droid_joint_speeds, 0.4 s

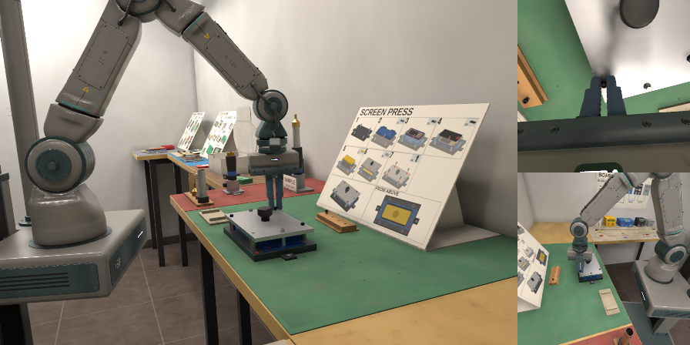R joints -7 24 -1 115 1 41 -89, 505 52 59, 0 0 -100, -100 -8 0, 7. Torso joints 443. Base. Camera 430 -882 283, 4 99 -16, 100 -5 -6

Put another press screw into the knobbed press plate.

[-0.39, 0.02, -0.48, 0.00, 0.30, 0.01, 1.93, 1.00, 0.000, 0.000, 0.000, 0.000]
